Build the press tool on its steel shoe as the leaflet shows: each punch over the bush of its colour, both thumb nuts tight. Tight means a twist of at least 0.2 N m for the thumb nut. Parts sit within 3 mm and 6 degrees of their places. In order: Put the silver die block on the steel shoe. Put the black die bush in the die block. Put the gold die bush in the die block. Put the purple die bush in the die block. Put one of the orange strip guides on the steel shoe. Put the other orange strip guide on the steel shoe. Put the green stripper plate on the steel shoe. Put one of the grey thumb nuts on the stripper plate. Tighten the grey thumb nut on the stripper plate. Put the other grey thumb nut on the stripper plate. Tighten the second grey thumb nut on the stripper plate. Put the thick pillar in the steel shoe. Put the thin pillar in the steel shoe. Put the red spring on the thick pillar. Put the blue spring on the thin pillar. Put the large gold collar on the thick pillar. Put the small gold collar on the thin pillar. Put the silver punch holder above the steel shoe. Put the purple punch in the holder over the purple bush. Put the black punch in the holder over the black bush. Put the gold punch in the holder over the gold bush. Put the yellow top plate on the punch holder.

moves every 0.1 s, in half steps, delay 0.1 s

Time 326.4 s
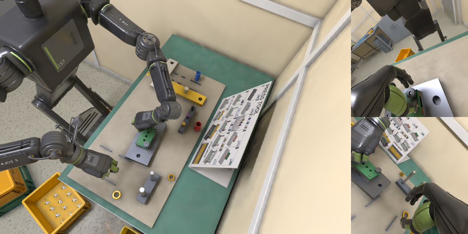C562 R453702305499600500598501480037t515520625i524573626m506572625r490540566l479539560e357644286 L485722357500600500599500490037t515479624i524427625m506427625r490459564l478460557e484664419

L500498504500456500500e526502548
L500496504499432498500e535508572
L498498505500414500500r500501501l500501501e537512589
L499496503498408501500e532506591
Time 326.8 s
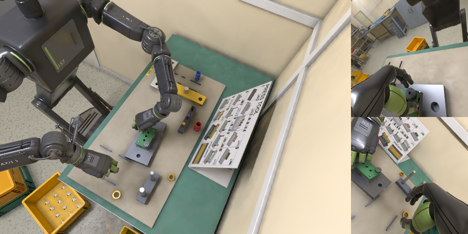C562 R453702305499600500598501480037t515520625i524573626m506572625r490540566l479539560e357644286 L485722357501600501596499529037t515479624i524427625m506427625r490459565l479460559e490665429

L499500503498408501500e526500585
L498496501497410499500
L496498502499414498500
L498496501498422501500
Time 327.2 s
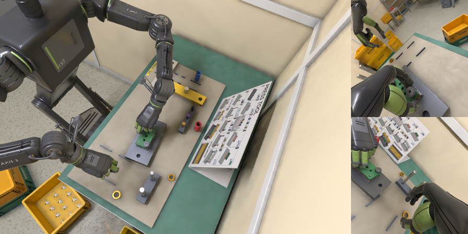C562 R453702305499600500598501480037t515520625i524573626m506572625r490540566l479539560e357645286 L485722357501600501555499583037t515479624i524427625m506427625r490460566l478461559e496664448

L499498503498428501500
L497498504498430501500
L496498502498432501500e501496506
L498498501500432500500
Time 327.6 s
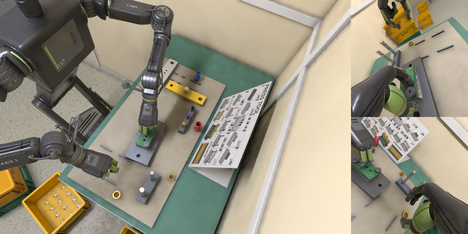C562 R453702305499600500598501480037t515520625i524573626m506572625r490540566l479539560e357644286 L484722357500600500504500600037t515479624i524427625m506427625r490460566l478461559e498659455

L499498503500424500500
L500498500500414500500
L500498500500408500500
L501496502499408498500e485522438
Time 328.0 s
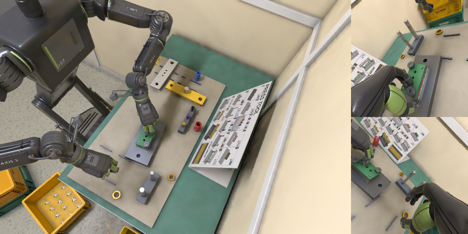C562 R453702305499600500598501480037t515520625i524573626m506572625r490540566l479539560e357644286 L484722357499600500447499585037t515479624i524427625m506427625r490460566l478461559e497663452

L501498502501408497500e480518427
L501498502502408499500e473520422
L499498503502420499500e471518432
L497498504502440499500
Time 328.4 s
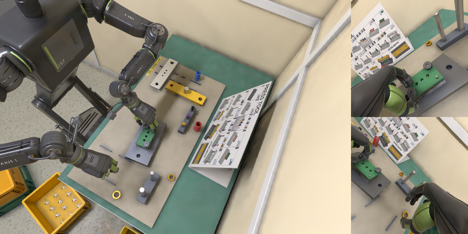C562 R453702305499600500598501480037t515520625i524573626m506572625r490540566l479539560e357644286 L485722357500600499405500532037t515479624i524427625m506427625r490460566l478461559e492667438

L497498504502466499500
L497500504502486499500
hold
L499498503
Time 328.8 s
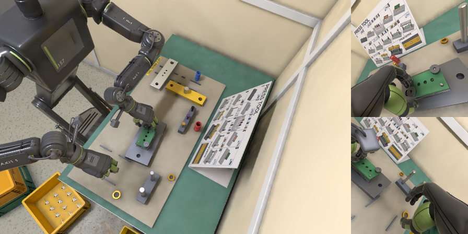C562 R453702305499600500598501480037t515520625i524573626m506572625r490540566l479539560e357644286 L484722357501600500401501510037t515479624i524427625m506427625r490460566l478461559e489670431

Lt500498500i500501500m500502500
Lt500495500i500503500m500504500
Lm500504500
L499500503t500496500i500503500m500504500
Lt500496500i500503500m500504500
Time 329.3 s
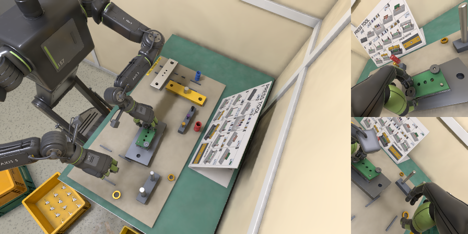C562 R453702305499600500598501480037t515520625i524573626m506572625r490540566l479539560e357644286 L484722357501600500401500511030t515475624i524429625m506431625r490460566l478461559e489670430

Lt500496500m500504500
Lt500496500i500503500m500504500
Lt500496500i500503500m500504500
Lt500501500i500503501m501500500
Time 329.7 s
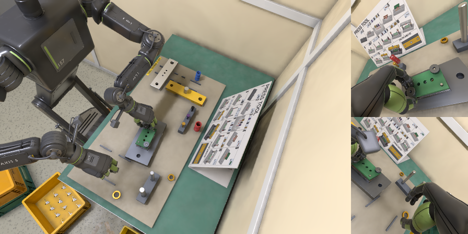C562 R453702305499600500598501480037t515520625i524573626m506572625r490540566l479539560e357644286 L484722357501600500401500511022t515471624i524432625m506435625r490460566l478461559e489670430

Li500503501m500499500
Li500504500
Lt500498500i500502500m500501500
Lt500492498i499504498m500504498r500500499l501500499
L497498504498510501500t501490497m500505498r500500497l501500497
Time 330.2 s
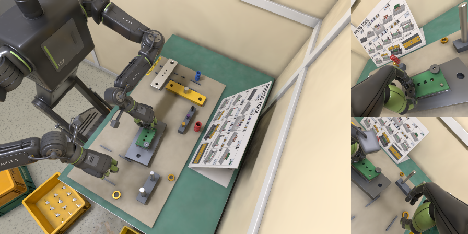C562 R453702305499600500598501480037t515520625i524573626m506572625r490540566l479539560e357644286 L485722357501600500401500511021t515472625i524436626m506435625r490460566l478461559e489670430

L497498504498522501500i499504499
L499496503500536500500t500490498i499506499m500505499r500500497l501500497
L499496503500550500500i499507498m500505498r500500497
L499496503500558500500t500490497l500500498e522480545
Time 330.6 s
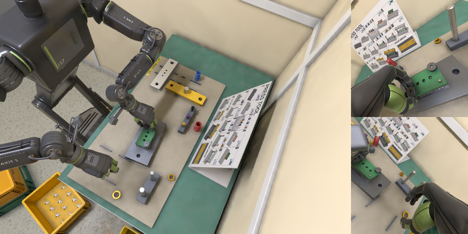C562 R453702305499600500598501480037t515520625i524573626m506572625r490540566l479539560e357644286 L484722357500600500403500526018t516470624i523436626m506437625r490460563l479461556e491669434

L499498503500560500500t500489497r500500497l500500498e520478546
L497496504498558501500l500500498
L497496504498558501500r500499497l500499498
L497496504500558500500t500488496i499508498m500506498
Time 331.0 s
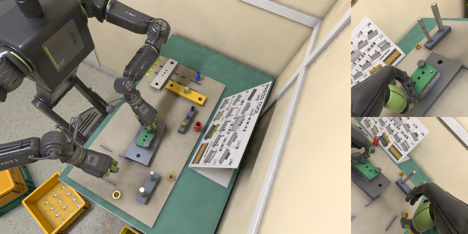C562 R453702305499600500598501480037t515520625i524573626m506572625r490540566l479539560e357644286 L485722357500600500424500565018t515469624i524436625m506436625r490460560l479461554e495665444

L497496504500558500500t501487496r500499498l500499499
L497498504498560501500t501488497r500499498l500499499e508478530
L497498504499560503500m499507498
L497496504501558502500r500499499l500499499
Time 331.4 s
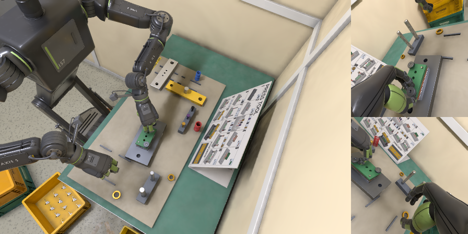C562 R453702305499600500598501480037t515520625i524573626m506572625r490540566l479539560e357644286 L485722357501600500460500592018t515469624i524436625m506436625r490459557l479459552e497662452

L497498504500558500500t501487496m500508497r500498499
L497498504498558501500t501485495i499509497
L497498504498558501500
L497498504500560500500
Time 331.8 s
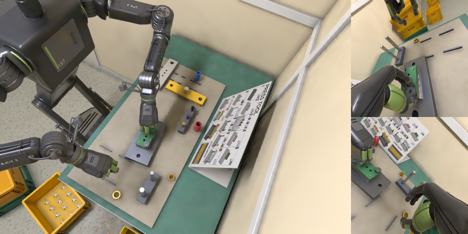C562 R453702305499600500598501480037t515520625i524573626m506572625r490540566l479539560e357644286 L485722357500600500503500600017t514469624i524436625m506436625r490457556l478458551e498658455

L497498504500560500500t502486496
L497498504500560500500t502490497i499506498m500506497
L497498504500560500500i499505499m500506498
L497498504500560500500t502489497i499506499
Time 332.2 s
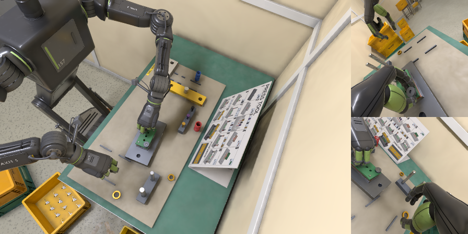C562 R453702305499600500598501480037t515520625i524573626m506572625r490540566l479539560e357644286 L485722357500600500546500589017t514469624i524437625m506437625r490457556l478458551e497662451

L496498504500560500500t502486496i499507498m500507498
L496498506500560500500t502485495m500508497
L498498505500560500500t502484495i498507498e484498441
L498498505502560499500t503484495
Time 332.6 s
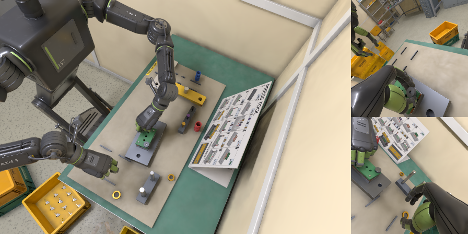C562 R453702305499600500598501480037t515520625i524573626m506572625r490540566l479539560e357644286 L485722356500600499580500560017t514469624i524437625m506437625r490457556l478458551e494666442

L497498504502558499500
L497498504502558499500
L498498505502560499500
L498498505499550498500
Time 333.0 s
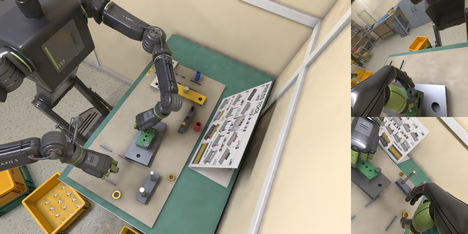C562 R453702305499600500598501480037t515520625i524573626m506572625r490540566l479539560e357644286 L485722356499600500598501519017t515470624i523437625m506437625r490457556l478458551e489665428

L496496506501538497500
L496496506501524497500
hold
hold
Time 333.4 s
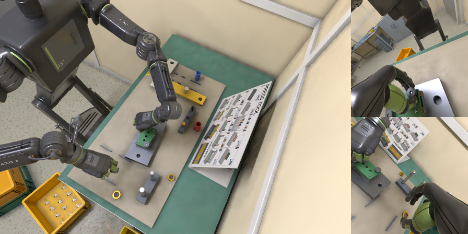C562 R453702305499600500598501480037t515520625i524573626m506572625r490540566l479539560e357644286 L485722356499600499599501490017t516471624i523438625m506438625r490457556l478458551e484664420

L498498505502500499500t501484495i500505498m499505498
Lt500493498i500502499m500502499
Lt500501500i500499500m500499500
Lt500502500i499497500m501497500
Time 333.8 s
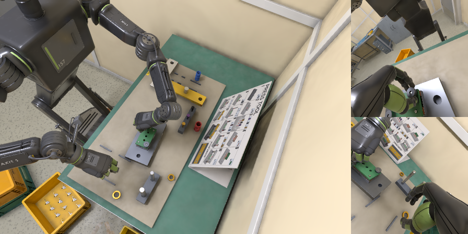C562 R453702305499600500598501480037t515520625i524573626m506572625r490540566l479539560e357644286 L485722356499600500599501489018t515471624i524438625m506438625r490457556l478458551e484664419

Lt500504500i500495500m500495500
Lt500507500i500491500m500491500r500501502l500501501
Lt500507500r500502506l501502505
Lt500504500r500501505l500501504
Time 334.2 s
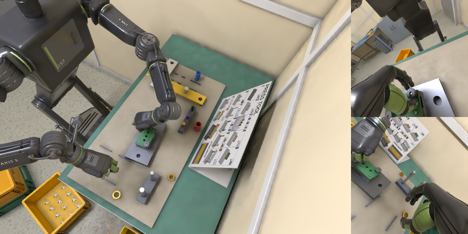C562 R453702305499600500598501480037t515520625i524573626m506572625r490540566l479539560e357644286 L484722357499600500599501489029t515476624i523432625m506432625r490457556l478459551e484664419

Lt500501500r500501503l500501503
L500496504499486498500t500499500r500500502l500500502
L500496504499466498500e521498534
L501498506500442500500r500500502l500500502e532502560
